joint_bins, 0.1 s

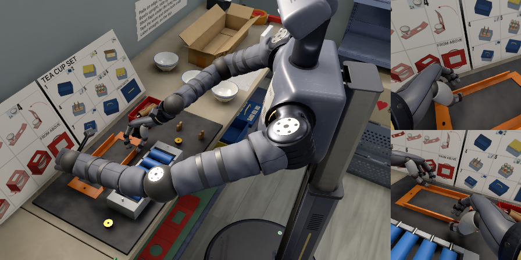R joints 45 29 -69 104 14 -67 102, 558 -19 57, 16 47 -87, 95 -32 0, 22, tips 15 28 125, 24 65 125, 7 65 125, -10 40 66, -21 39 60. L joints 68 20 -80 41 111 -40 -8, 716 91 56, -16 -47 -87, -95 32 0, 24, tips 15 -27 124, 24 -66 125, 6 -65 125, -10 -40 66, -21 -39 60. Torso joints 760. Base. Camera 206 921 1055, 10 -73 -68, -99 -17 3

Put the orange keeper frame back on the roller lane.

126 127 128 126 126 131 129 34 128 129 128 128 127 128 128 126 128 128 128 128 128 128 128 126 126 130 124 129 128 124 45 128 127 128 128 129 128 128 130 128 128 128 128 128 128 128 128 128 128 128
